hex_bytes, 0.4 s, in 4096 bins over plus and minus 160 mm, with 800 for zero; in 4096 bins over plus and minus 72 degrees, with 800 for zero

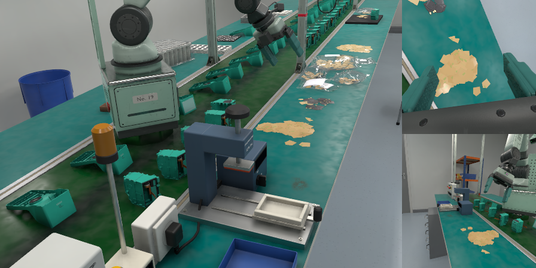R 255 334 1289, 54 84 3, 66 -40 -63, 94. Camera 1322, -3 42 91, 100 6 0

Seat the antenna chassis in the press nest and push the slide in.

7D45847DF7C98704A1000
